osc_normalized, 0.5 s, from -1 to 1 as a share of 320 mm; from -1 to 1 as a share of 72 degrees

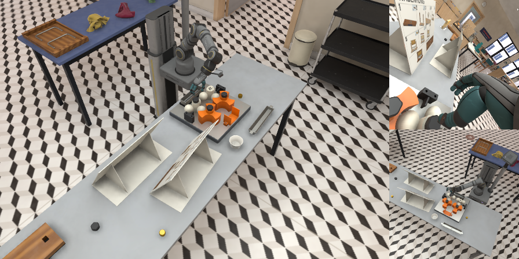R 430 -323 226, -4 -5 -100, -29 -96 6, 49, tips 12 8 104, 20 70 105, 6 70 105. Base. Camera 1198 -1328 1334, -41 52 -75, 78 62 1

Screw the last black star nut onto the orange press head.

[0.031, -0.019, 0.063, -0.040, 0.042, 0.277, -0.22, 0.000, 0.000, 0.000, 0.000, 0.000, 0.000, 0.000, 0.000, 0.000, 0.000, 0.000, 0.000]
